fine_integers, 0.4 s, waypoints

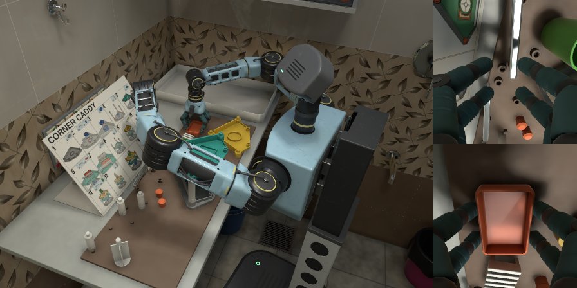R 535 -167 32, 0 0 -100, -97 -25 0, 51, tips 19 -33 131, 19 34 131, -19 34 131, -19 -33 131. L 542 82 99, -9 -5 -99, -90 -42 10, 25, tips 19 20 131, 19 -20 131, -19 -20 131, -19 20 131. Base. Camera -134 835 904, 38 -68 -63, -85 -52 4
53530,-16682,3204,24788,-19290,-41,5070,1857,-3309,13093,1857,3381,13100,-1857,3352,13106,-1857,-3348,13105,54194,8198,9863,25729,-16402,-840,2458,1860,2041,13127,1857,-2038,13121,-1857,-2037,13108,-1857,2029,13115,0,0,0

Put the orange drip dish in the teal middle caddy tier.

52617,-15587,8311,24783,-19285,-35,3581,1857,-2707,12976,1857,2449,12993,-1857,2422,13000,-1857,-2416,12996,54196,8198,9861,25729,-16401,-839,2478,1860,2083,13123,1857,-2044,13116,-1857,-2046,13102,-1857,2037,13119,-1,-7,2
